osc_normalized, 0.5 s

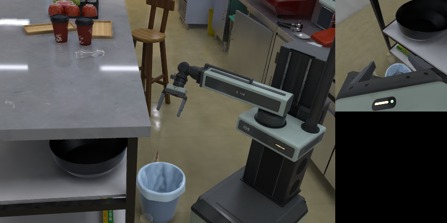R 325 -453 777, 65 25 -72, 36 -93 0, 110. Camera 1538 713 1787, -62 -60 -52, -73 68 8

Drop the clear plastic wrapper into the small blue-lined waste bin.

[0.000, 0.001, 0.310, 0.000, 0.000, 0.000, -1.00]
